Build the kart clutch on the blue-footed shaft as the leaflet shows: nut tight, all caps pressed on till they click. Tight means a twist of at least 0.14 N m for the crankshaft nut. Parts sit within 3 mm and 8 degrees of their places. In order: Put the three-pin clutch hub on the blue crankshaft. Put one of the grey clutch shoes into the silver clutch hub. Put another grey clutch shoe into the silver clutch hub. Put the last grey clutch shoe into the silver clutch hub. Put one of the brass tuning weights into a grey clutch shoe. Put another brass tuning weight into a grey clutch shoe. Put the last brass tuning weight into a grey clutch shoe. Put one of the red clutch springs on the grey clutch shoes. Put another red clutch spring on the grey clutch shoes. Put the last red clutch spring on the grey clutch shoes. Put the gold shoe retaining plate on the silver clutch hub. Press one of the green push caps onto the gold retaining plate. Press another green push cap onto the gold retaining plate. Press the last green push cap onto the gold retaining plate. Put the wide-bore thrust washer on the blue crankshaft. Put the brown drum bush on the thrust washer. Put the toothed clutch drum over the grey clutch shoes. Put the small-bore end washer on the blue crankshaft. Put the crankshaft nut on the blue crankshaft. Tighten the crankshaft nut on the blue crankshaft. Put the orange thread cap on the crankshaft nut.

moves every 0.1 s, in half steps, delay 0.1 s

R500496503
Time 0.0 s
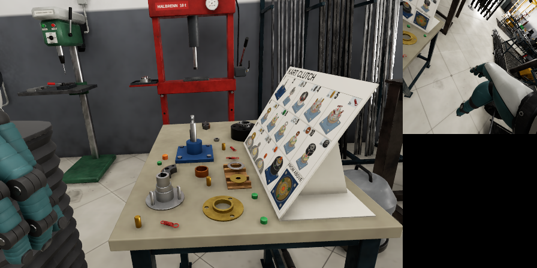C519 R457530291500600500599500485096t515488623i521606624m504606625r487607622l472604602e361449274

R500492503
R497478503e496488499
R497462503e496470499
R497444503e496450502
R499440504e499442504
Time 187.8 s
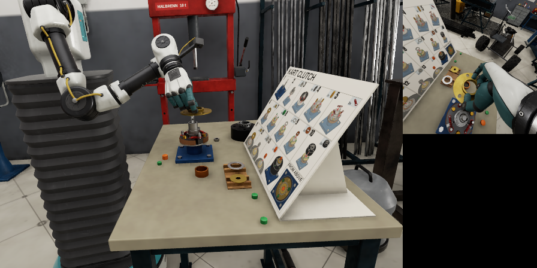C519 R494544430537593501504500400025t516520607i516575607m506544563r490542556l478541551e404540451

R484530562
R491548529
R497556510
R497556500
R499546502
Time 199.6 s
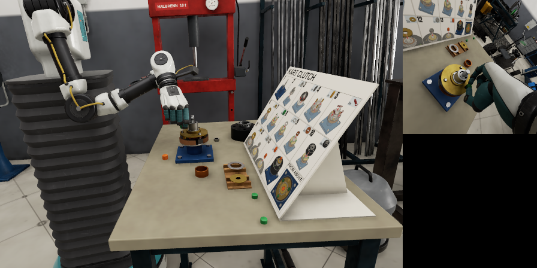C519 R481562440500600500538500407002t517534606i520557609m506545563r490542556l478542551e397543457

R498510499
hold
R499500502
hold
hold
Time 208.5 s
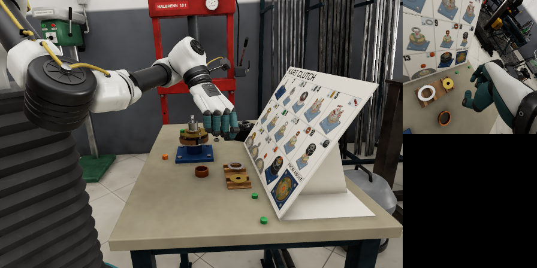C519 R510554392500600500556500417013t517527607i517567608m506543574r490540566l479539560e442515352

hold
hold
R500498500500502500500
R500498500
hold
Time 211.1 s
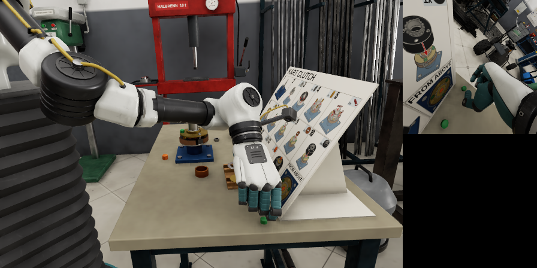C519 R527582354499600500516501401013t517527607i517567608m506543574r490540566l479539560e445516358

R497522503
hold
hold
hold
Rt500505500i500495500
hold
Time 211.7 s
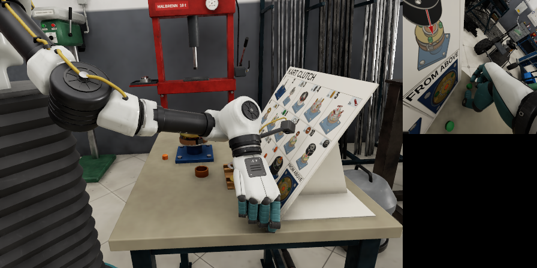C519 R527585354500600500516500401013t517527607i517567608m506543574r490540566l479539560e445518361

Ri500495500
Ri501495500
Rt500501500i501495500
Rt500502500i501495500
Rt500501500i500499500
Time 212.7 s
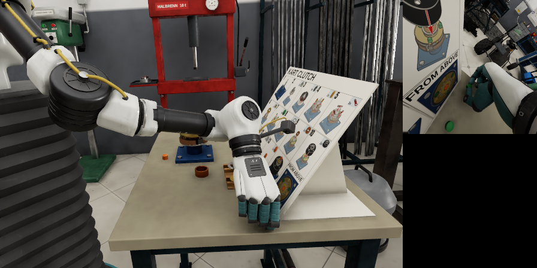C519 R527585354500600500516500401001t518534606i518558608m506543571r490540563l479539557e445518361

Rm500500497r500500497l501501498
Rm500500497r500500497l500500498
R499494502m500500497l500500498
R499476502i503483489m500500497r500501497l500500498
R496454505
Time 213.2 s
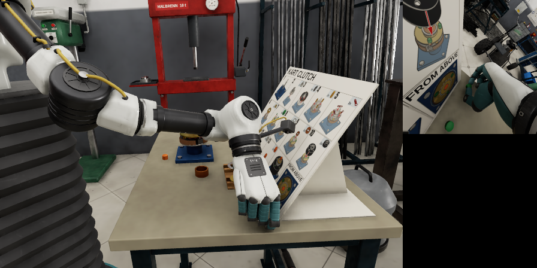C519 R527585354500600500516500401001t518534606i519557609m506544566r491540559l479540554e445518360

R489442519498490499500i503483488m500501498l500501498
R477448543498480499500
R461462574500464500500m500501498r499501499l500501499
R450470599502454501500
R443476614502446501500
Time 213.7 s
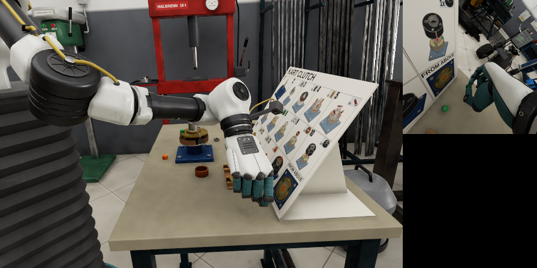C519 R523575364501600500532500405002t518534606i519557609m506545563r490541557l479541551e442512349

R443476617500444500500r500502499l500501499
R446474617500438500500
R450474612502434501500
R455472606502432501500
R459472601500430500500
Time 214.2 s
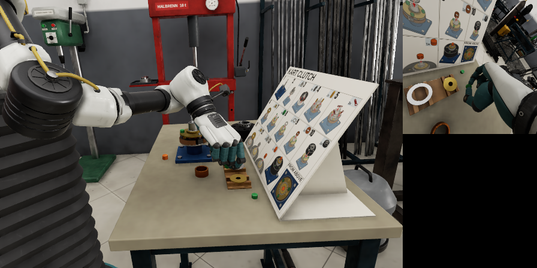C519 R509568393500600500577500436002t518534606i519557609m507545563r490543556l478542550e434519349

R460472600500430500500
R460472600500430500500
R460472600502430501500
R461472596502430501500
R468472588502430501500
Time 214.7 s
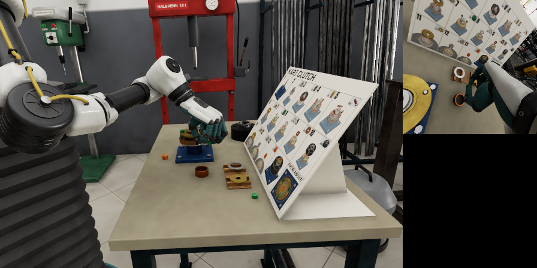C519 R501563414500600500599500483002t518534606i519557609m507545563r490543556l478542550e428527354

R475472576500430500500
R482472561500432500500
R487474552500434500500
R491482542502440501500
R494496532502452501500
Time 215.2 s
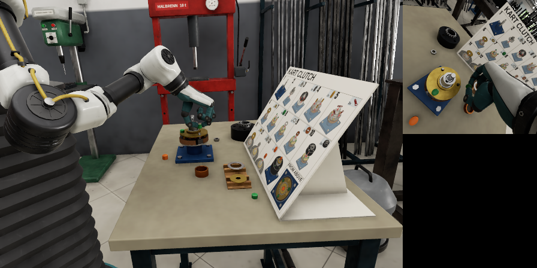C519 R496557430500600499592500538002t518534606i519557609m507545563r490543556l478542550e432524353

R496516520500472500500
R498532509500488500500
R499528504
R499512502
hold
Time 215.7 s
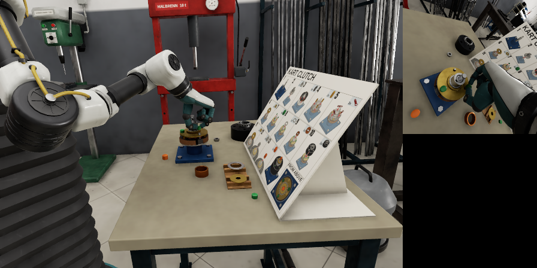C519 R496561433500600500584500554002t518534606i519557609m507545563r490543556l478542550e430525354

hold
R500504500
R500510500
R500514500t500515492i503483487
R499510502
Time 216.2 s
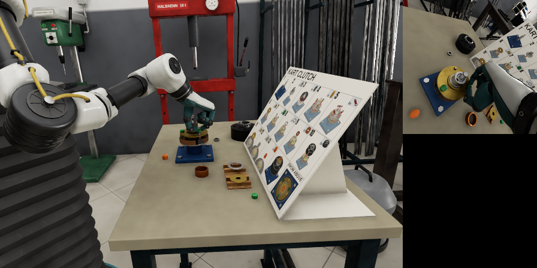C519 R496563433500600500584500554002t518534606i519557609m507545563r490543556l478542550e429526354

R499506502
hold
hold
hold
R499500502
R499504502
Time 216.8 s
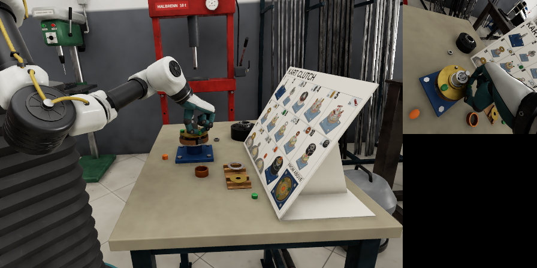C519 R496564433500600500584500554002t517534606i519557609m507545563r490543556l478542550e429527355

R499508502
R499512502
R499516502
R500518500
R498518499
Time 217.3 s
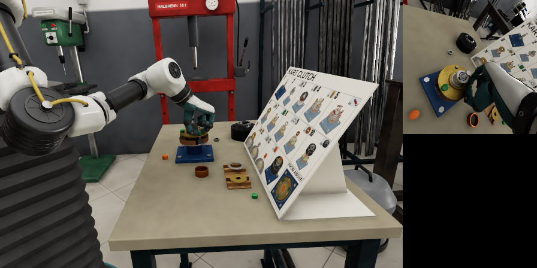C519 R496565433501600500584499554002t517534606i519558608m507545563r490543556l478542550e428527355

R498516499t502515494
R500510500
R500504500t503516492i503483490
R498498499
R498494499
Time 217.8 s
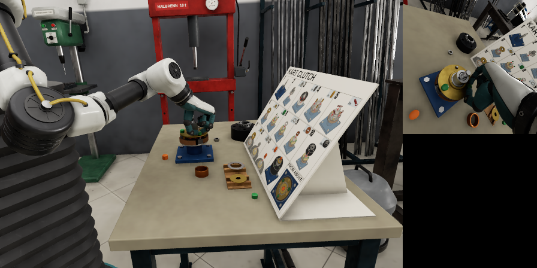C519 R496565433500600500584500554002t517534606i519557608m507545563r490543556l478542550e428527355

R498494499
R499492502
Rt502517490
hold
hold
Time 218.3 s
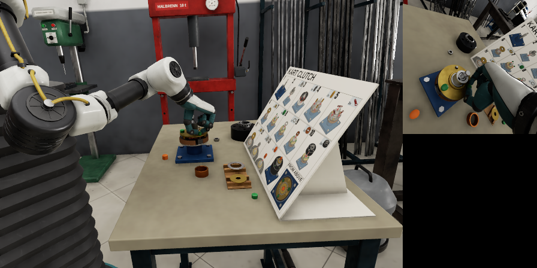C519 R496564433500600500584500554002t518534607i518557609m507545563r490543556l478542550e429527355

Rt501509496i502491495
Rt500499500i500499500
Rt500498500i500502500
Rt500495500i499505499
Rt500491501i499511499m500499503r500499502l500499501
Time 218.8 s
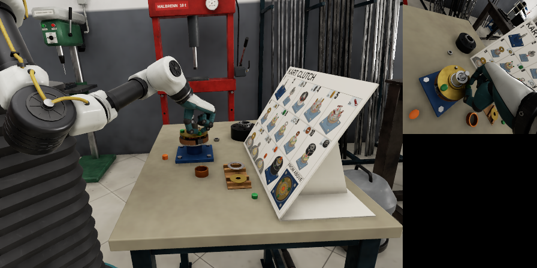C519 R496564433500600500584500554005t518532607i518559609m507545563r490543556l478542550e429527355

Rt500495500i499508499m500499507r500496504l501498505
Rm500498507r500499505l500499504
R499498502t500501499m500500506r500499503l501498504
R499488502m500500505r500501504l500499504
R499472502l501499504
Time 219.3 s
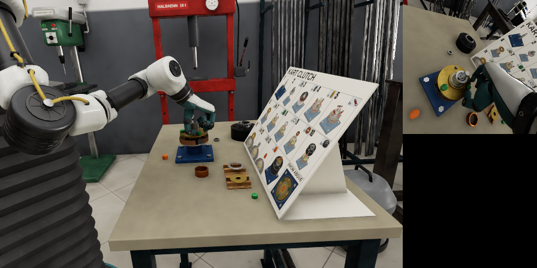C519 R496563433500600500584500554013t518527606i517567608m507543572r490541562l479539556e429526354

R500456497500504500500r500501503l500500503
R505450488500510500500r500500502
R516462472500524500500
R530490449500542500500i500499500r500499501
R539514429500558500500r500499501
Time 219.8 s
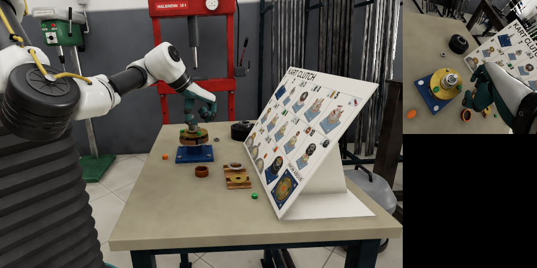C519 R500556425500600500593500536013t518527606i517567608m507543574r490541565l478539559e436515347

R544526420500566500500
R546526418500568500500
R546526418500568500500
R545526415498568499500
R545526415497568500500
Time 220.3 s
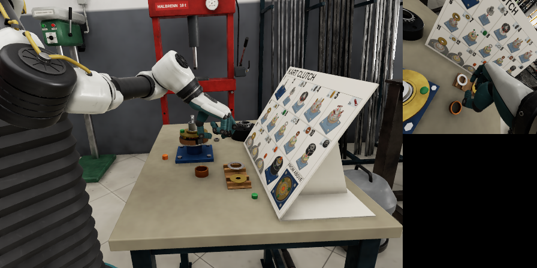C519 R511563405500600501598500481013t518527606i517566608m507543574r490540566l478539559e438510343

R545526415497568500500
R547526417498568499500
R546526418498568499500
R544526420500566500500
R540522424500562500500
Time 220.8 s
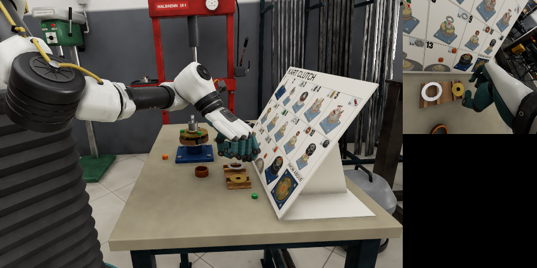C519 R521569386500600500577500436013t518527606i517566608m507543574r490540566l478539559e440514349

R534520435500552500500
R524520453498540499500
R515524470498524499500
R505522488497512500500
R500512497
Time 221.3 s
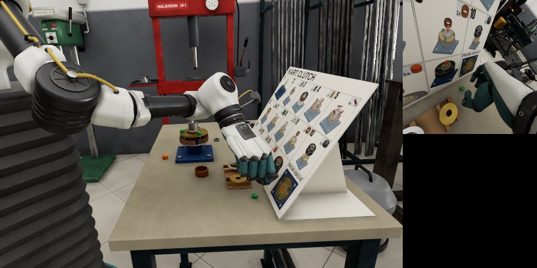C519 R527576375500600500555500416013t518527606i517566608m507543574r490540566l478539559e442519357

hold
hold
hold
R500516500
R498536499
R497544500
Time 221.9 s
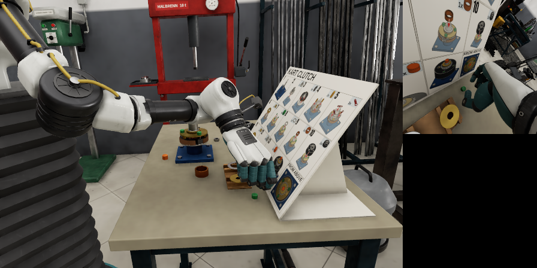C519 R527580375499600500554500416013t518527606i517566608m507543574r490540566l478539559e441521360

R499538502
R499522502
R499508502
hold
hold
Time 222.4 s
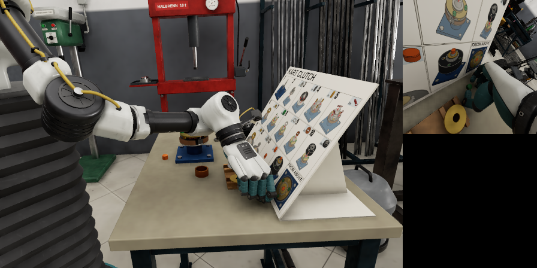C519 R527585375500600500555500416013t518527606i517566608m507543574r490540566l478539559e439524363

Rt500505500i501495500
hold
Ri501495500
Rt500502500i500495500
Ri500495500
Rt500502500i501495500
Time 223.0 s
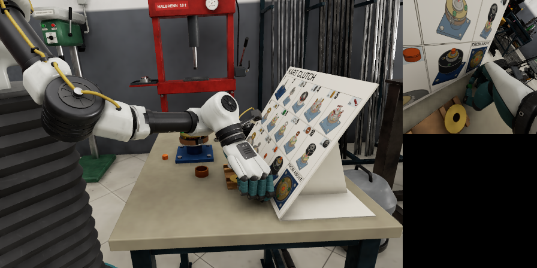C519 R527585375500600500555500416004t518532606i518559608m507543574r490540566l478539559e439524363

Rt500501499i500498499
Rt501508496i502493495m500500498r500500498l501500498
Rt502514492i503487491m500500497r500500497
Rt502515492i503486491m500500497l501500497
Rt502517491i504484490m500500497r500500497
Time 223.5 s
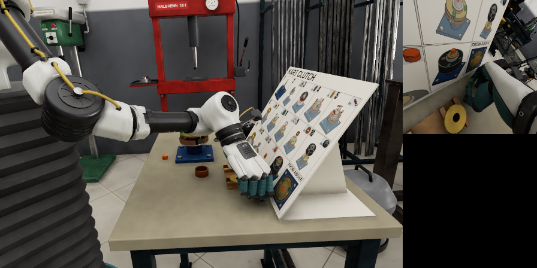C519 R527585375500600500555500416002t518534606i518558608m507543571r490540563l479539557e440524363

Rm500500497r500500497l501500498
Rm500500497r500500497l500500498
Rm500500497r500500497l500500498
R499484502
R499462502m500500497r500501497l500501498
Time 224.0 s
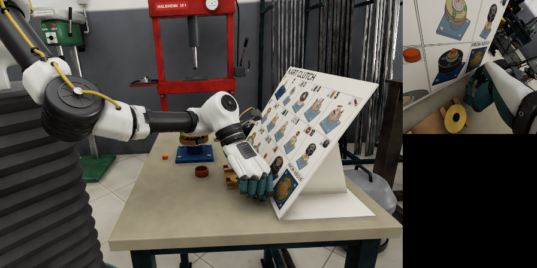C519 R527585375500600500555500416001t518534606i518558608m507543566r491540559l479539554e440524363

R494440510501494498500
R484428528501482498500
R468424554500468500500m500501498r499501499l500501499
R455420578499454502500
R447418594499446502500
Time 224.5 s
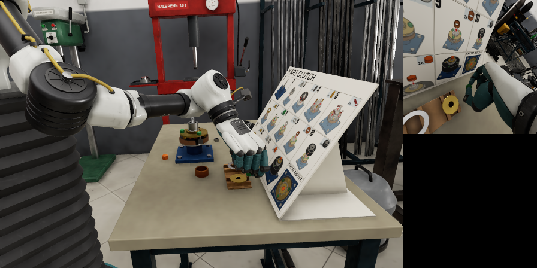C519 R522569384501600500569499428002t518534606i518558608m507544563r490541557l478541552e440516352

R446418601502442501500m500501500r500501499l500501499
R443418604502440501500
R445418605502438501500
R448426602500438500500
R449436601499436502500
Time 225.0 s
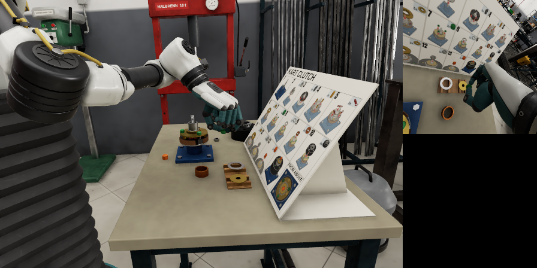C519 R510550408501600500595499469002t518534606i518558608m507545563r490542556l478542551e442510347

R453456596500434503500
R457472594502428501500
R461486590502426501500
R463494587501426498500
R463496587501426498500
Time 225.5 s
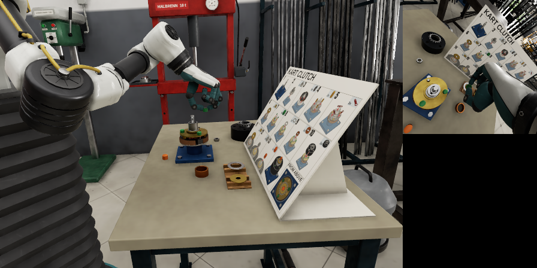C519 R500544429500600500597500526002t518534606i518558608m507545563r490542556l478542551e439519354

R462498586500426500500
R462498586500426500500
R462498586502426501500
R463498584502426501500
R463498584500426500500
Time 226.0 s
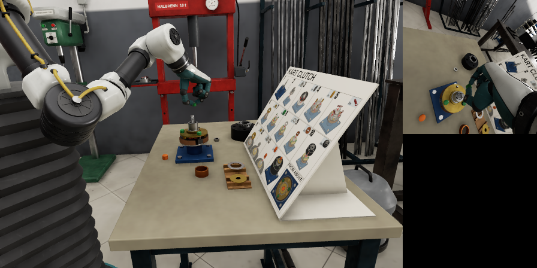C519 R491544449500600500564500577002t518534606i518558608m507545563r490542556l478542551e437529369

R466500581500424500500
R469500574500424500500
R480504551502426501500
R492510525502426501500
R507516495501428498500
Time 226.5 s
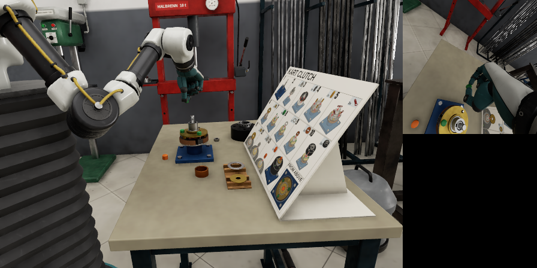C519 R486545464500600500507500600002t518534606i518558608m507545563r490542556l478542551e440531385

R520522470501426498500
R530526455500426500500
R535528446500426500500
R533530449502432501500
R527530455500442500500
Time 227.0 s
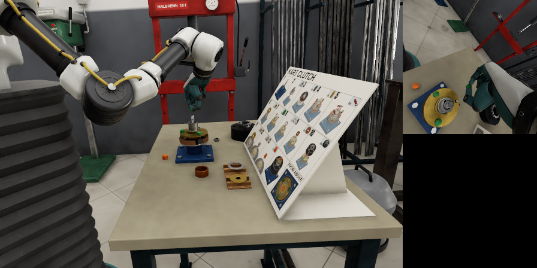C519 R492552454500600500449500586002t518534606i518558608m507545563r490542556l478542551e450522384

R519534469500458500500
R507540485
R500536494
R497520500
hold
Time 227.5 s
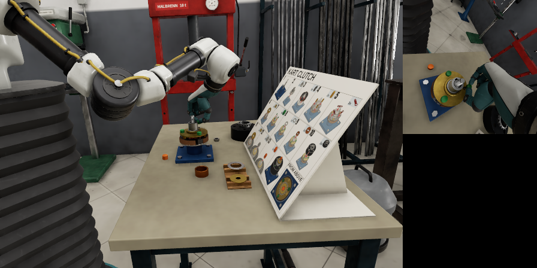C519 R495561450500600500434500575002t518534606i518558608m507545563r490542556l478542551e450523388

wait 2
R497502500
R497508500
R496510499
R497508500
R497504500
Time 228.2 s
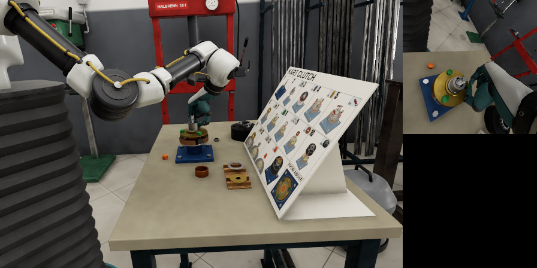C519 R495563450500600500434500575002t518534606i518558608m507545563r490542556l478542551e450523388

Rt501516491i504483488r500501500
hold
hold
R497500500
R497504500
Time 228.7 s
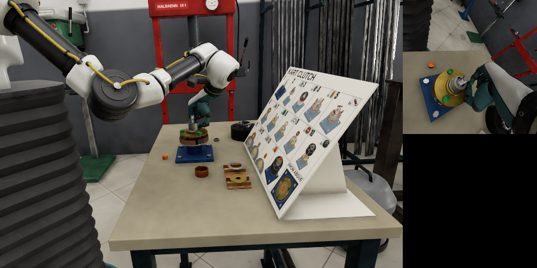C519 R495564450500600500434500575002t518534606i518558608m507545563r490543556l478542551e449523388

R497508500
R497510500
R497514500
R497516500
hold
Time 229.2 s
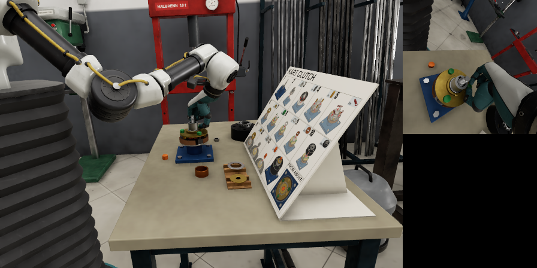C519 R495564450500600500434500575002t518534606i518558608m507545563r490543556l478542551e449524389

hold
R499508502
R499502502
R499498502
R499494502
R499492502
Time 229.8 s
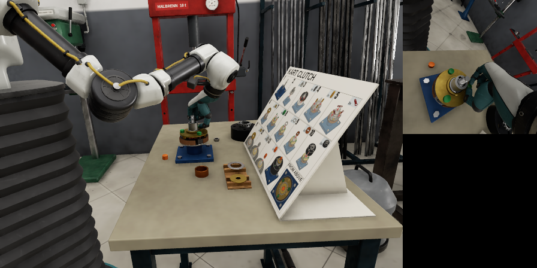C519 R495564450500600500434500575002t518534606i518558608m507545563r490543556l478542551e449524389

R499490502
hold
hold
Rt501508496i502491495
Rt500500499i500500499
Rt500498500i500502500
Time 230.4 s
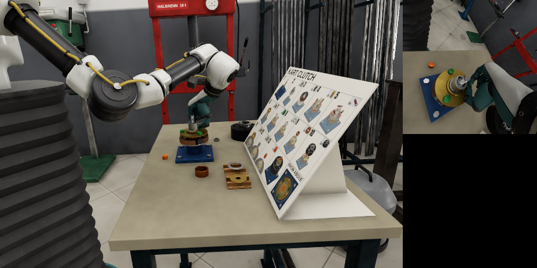C519 R495564450500600500434500575002t518534606i519557608m507545563r490543556l478542551e449523388

Rt500495500i499505500
Rt499490500i498512500m500499503r500499502l500499501
Rt498481506i497521503m500499507r500497503l501497503
Rt498485504m500498507r500499505l500499504
Rm500500506r500499503l500499503
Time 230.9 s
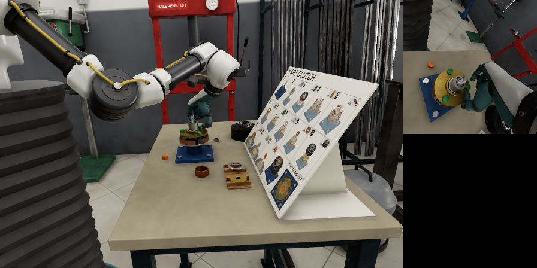C519 R495563450500600500434500575030t516516611i516578611m507544569r490541559l478540554e449523389

Rm500500504r500500502l500501504
Rt499499500m500500503r500500502l501499504
R496486499r500500502l501499504
R496468499r500500502
R498442499r500500502
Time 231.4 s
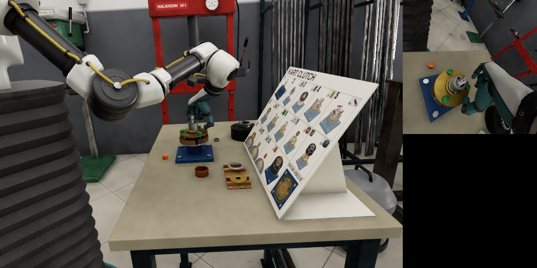C519 R495561450500600500434500576034t515513610i515580611m507543574r490541563l479539559e450523388

R498420499r500500502
R497414500r500500502
R497424500
R497448500
R497472500
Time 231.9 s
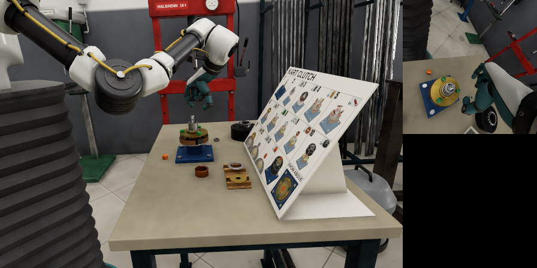C519 R495544450500600500434500575034t515513611i515580611m507543574r490541565l479539560e455517385

hold
hold
hold
B503498495
B510491481
B520482463
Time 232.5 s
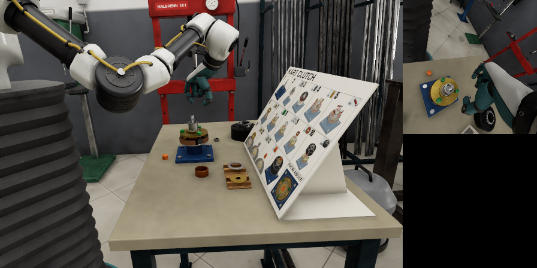C519 R496544447500600500436500577034t515513611i515580611m507543574r490541565l479539560e456517384

B528474448
B531471443
B530472445
B523479457
B513489475
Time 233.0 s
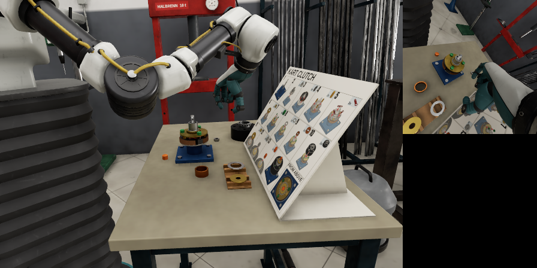C519 R522545421499600500452499588034t515513611i515580611m507543574r490541565l479539560e467517367

hold
hold
hold
hold
hold
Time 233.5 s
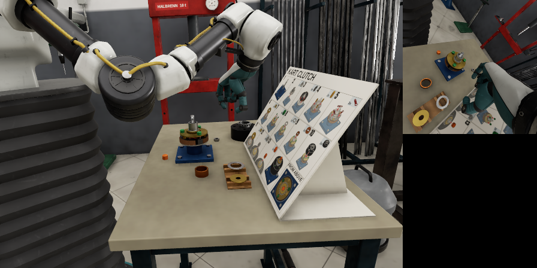C519 R519544420500600500452500588034t515513611i515580611m507543574r490541565l479539560e467517366

hold
hold
hold
hold
hold
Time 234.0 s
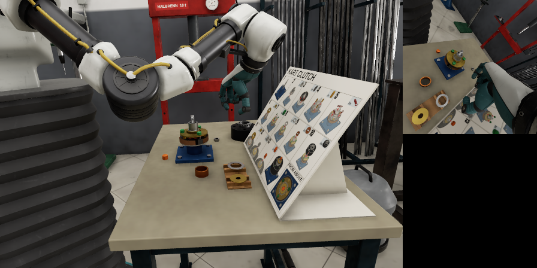C519 R520544420500600500452500588034t515513611i515580611m507543574r490541565l479539560e467517366

R497500500500502500500
R500514494498510506500
R500530487494520513500
R500550482490532521500
R501562477491538526500
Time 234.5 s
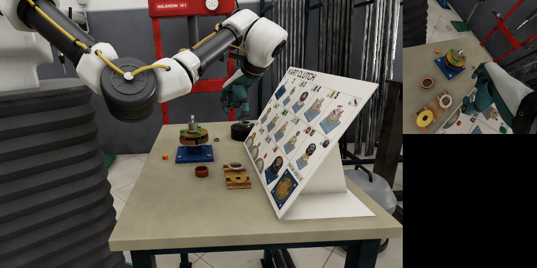C519 R520550418492600497463499593034t515513611i515580611m507543574r490541565l479539560e466518365

R501574474490546531500
R502580470491548532500
R502574473494546529500
R501564477496538526500
R499552486499526517500
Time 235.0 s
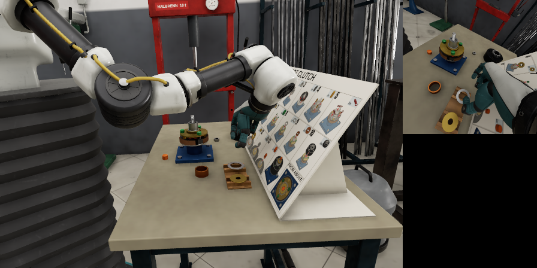C519 R520569411464593500501500600034t515513611i515580611m507543574r490541565l479539560e464520365

R496542492501514508500
R497522497
R498506499500502500500
hold
hold
